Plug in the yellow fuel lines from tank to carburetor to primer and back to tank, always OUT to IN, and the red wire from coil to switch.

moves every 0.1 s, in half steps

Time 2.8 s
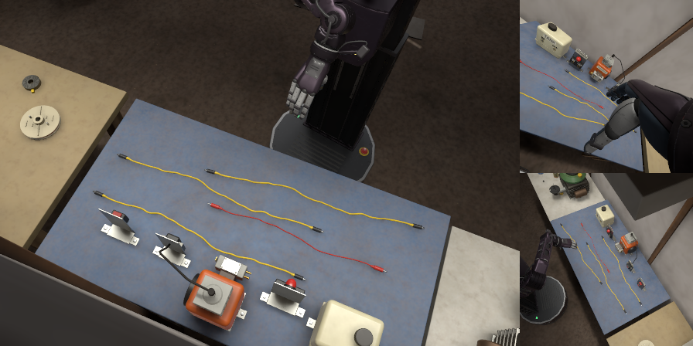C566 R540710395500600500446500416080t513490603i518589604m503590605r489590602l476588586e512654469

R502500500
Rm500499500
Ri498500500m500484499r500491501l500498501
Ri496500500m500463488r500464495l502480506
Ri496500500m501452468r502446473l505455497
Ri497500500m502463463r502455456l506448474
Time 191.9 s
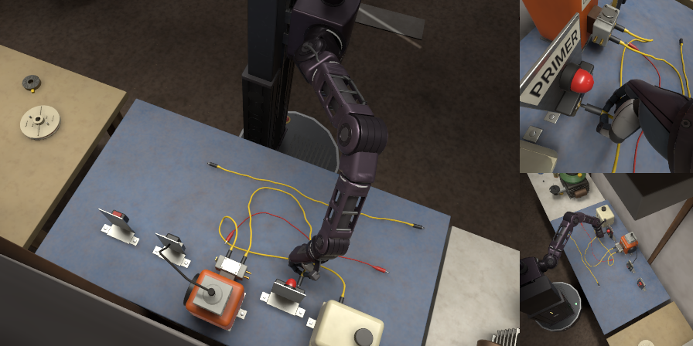C566 R540785303519588456423541549000t515529591i516545592m506537555r491536548l482535544e564692360

R498498494
R498500494
R498500494t501505498i501495497r500499501l500500501
R498500494t501506498i501494497
R498500494t502507497i501493496m500500499r500500499l500500499
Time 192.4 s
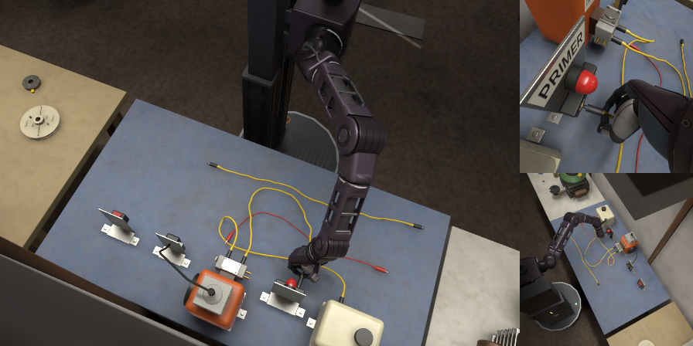C566 R539785302519588456423541549000t513530590i516545592m506537555r491535549l482535544e563693360

Rt502508497
Ri501492495
Rt503509496i502491495m500501499
Rt503510495i502490494
R500498496t503512494i503488493
R498498494i503488492
R498498492
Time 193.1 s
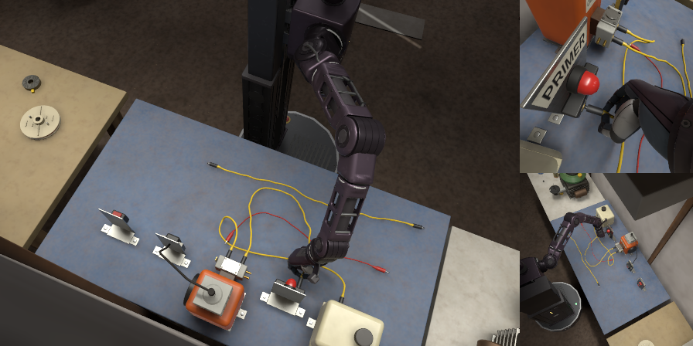C566 R539785302519588456423541549000t513530590i516545592m506538553r492536547l482535543e563693359

R500500492
R500498492
hold
hold
hold
R499500488t504513493i503487491r500501499
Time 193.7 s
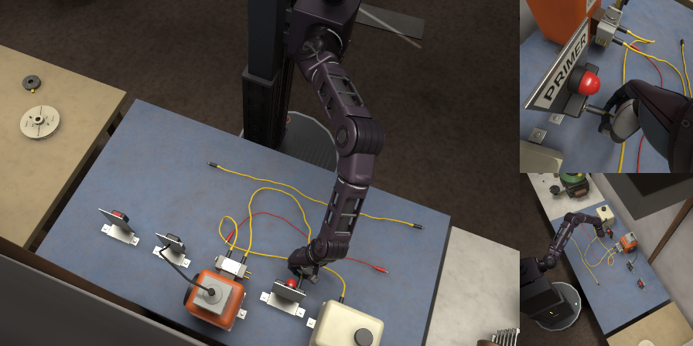C566 R539785301519588457423540549000t512530590i516545592m506538553r492536547l482535543e562694359

R499500484
R497498482i503486491
R495498482t504513493
R495498482
R497498486
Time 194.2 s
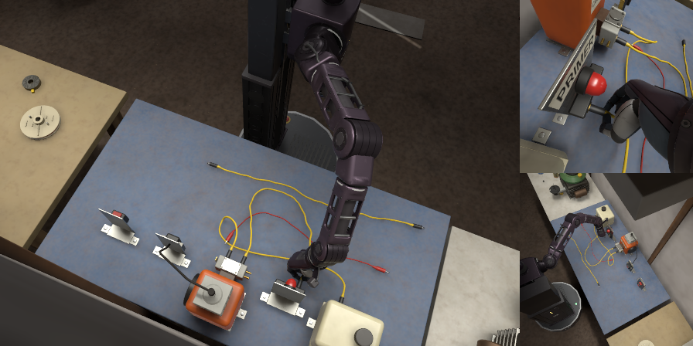C566 R539785300519588457423540549000t511532589i516545592m506538553r492536547l482535543e561696359

hold
hold
R500498492
R502498496t505511494i503487491
R504498502
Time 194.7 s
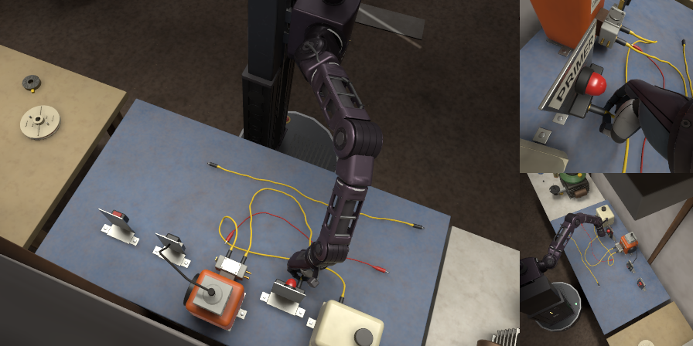C566 R539785300519588456423541549000t511532589i516545592m506538553r492536547l482535543e562695359

R504498506t505510495i503487492
R504498506i503488492
hold
Rt503506497i502493495m500499502r500499501l500500501
Rt502499499i500502498m499498506r500498505l501499505
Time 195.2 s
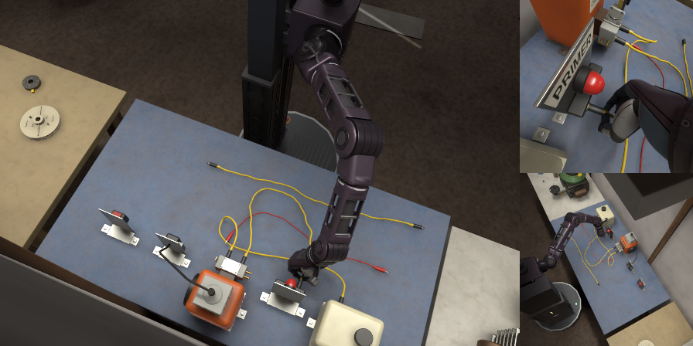C566 R539785300519588456423541549000t513531590i516545592m506538553r492536547l482535543e562694359

Rt502494501i499508499m499500506r500497506l500499504
Rt500493501i497509499m500499507r500498507l501498506
Rt500493501i498508500m500500505
Rt500497500i499503500m500500502
Rm500500501l500500501
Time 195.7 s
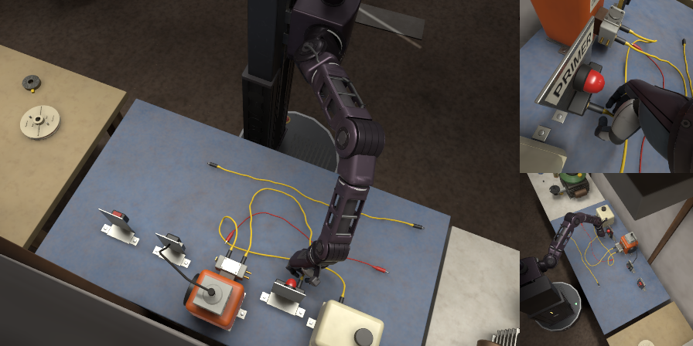C566 R539785300519588456423541549009t515524590i514555591m505537562r492533555l483532550e563694359

R500496504i500499500
R502476508
R505454518
R512442541500502500500
R514442565502506502500
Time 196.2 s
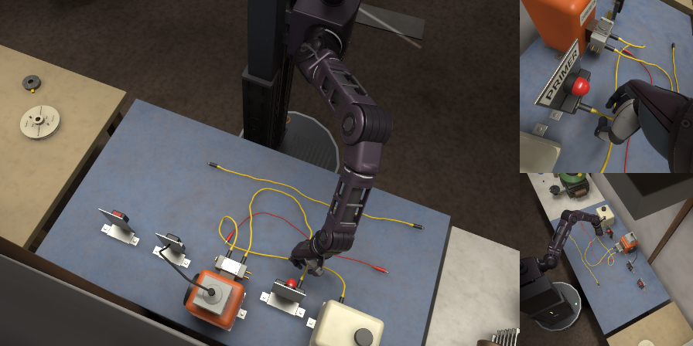C566 R541776306518588456423541549009t515524590i515555591m505536562r492533555l482533550e565686363

R495456580502516504500
R471478584504528508500
R455494579507534510500
R448500573507536510500
R448500573509536510500
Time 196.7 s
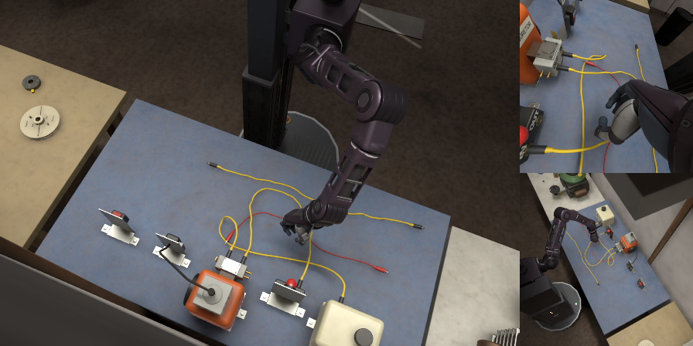C566 R531771327500590457437533570009t515524590i515555591m505536562r492533555l482533550e570676370

R448498573509536510500
R448498573509536510500
R448500573509536510500
R448502573510534507500
R448504573510536507500
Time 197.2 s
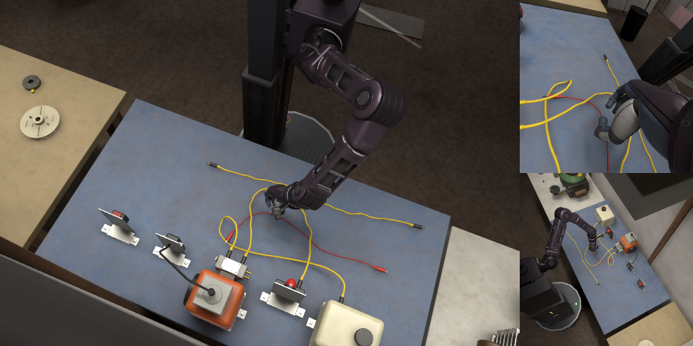C566 R517772347481593468461523589009t515524590i515555591m505536562r492533555l482533550e569676370

R448510571510536507500
R448514573510536505500
R448518573510536505500
R448520571512534505500
R446520571512534503500
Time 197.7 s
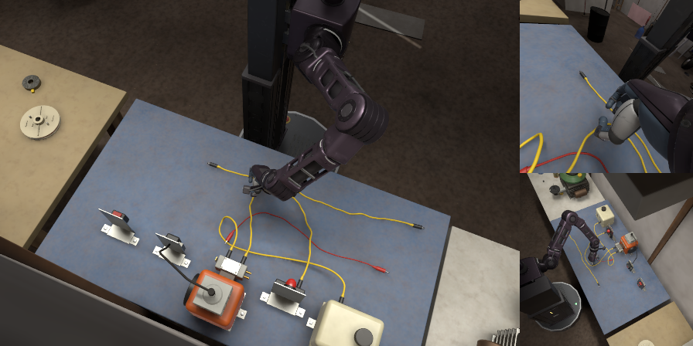C566 R502776366469594486492512599009t515524590i515555591m505536562r492533555l482533550e561681364

R448520573510536503500
R448520573510536501500
R452518569512532501500
R457516559510528501500
R465512548508524502500
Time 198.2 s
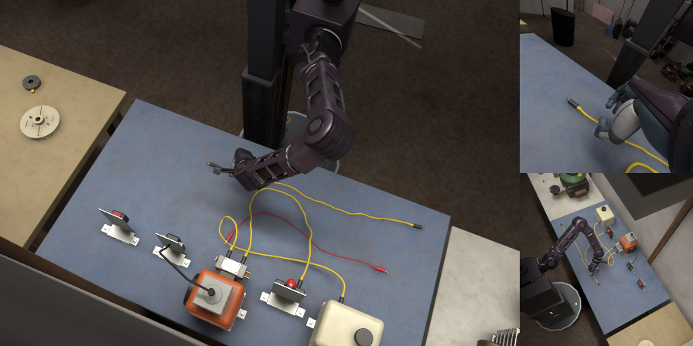C566 R489781385466594505522502598009t515524590i515555591m505536562r492533555l482533550e546690359

R474510540506518500500
R482506529504512500500
R491502515502506500500
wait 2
R502500502
hold
